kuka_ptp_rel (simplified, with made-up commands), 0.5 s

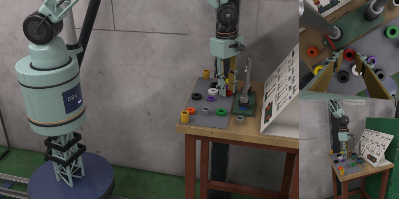R joints -21 46 100 -7 31 52, 802 279 891, 8 -4 -100, -42 -91 0, 41. Torso joints 144. Base. Camera 1267 -1086 1653, -47 73 -49, 86 51 -5

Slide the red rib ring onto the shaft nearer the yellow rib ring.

PTP_REL {A1 -0.12, A2 -1.80, A3 -0.13, A4 0.35, A5 1.92, A6 -0.30}
GRIP(36.2)
